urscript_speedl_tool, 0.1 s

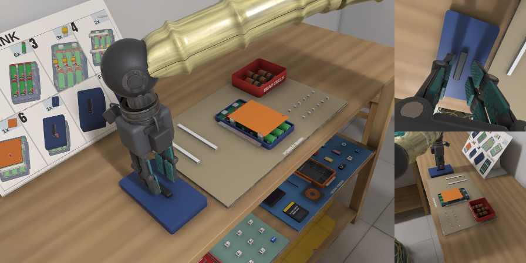R -120 492 471, 1 100 0, 73 -1 69, 30. Camera 556, -6 64 77, 100 9 0

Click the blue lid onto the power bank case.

speedl(in_tool([0.005, -0.004, 0.037, 0.00, 0.00, 0.00]), a=5)
rq_move(187)
